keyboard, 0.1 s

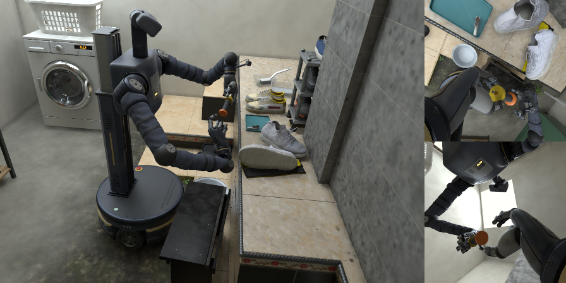R 80 715 1340, 28 -38 88, -77 -64 -3, 58, tips 15 10 124, 24 83 126, 6 84 125, -10 40 66, -21 39 59. L 125 659 1483, -28 38 -88, -38 -89 -26, 33, tips 15 -21 124, 24 -70 125, 6 -69 125, -10 -43 56, -22 -42 51. Base. Camera 1564, 3 53 85, 100 -6 0

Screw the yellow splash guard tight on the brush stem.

R> d4 r4 w13 L> x15
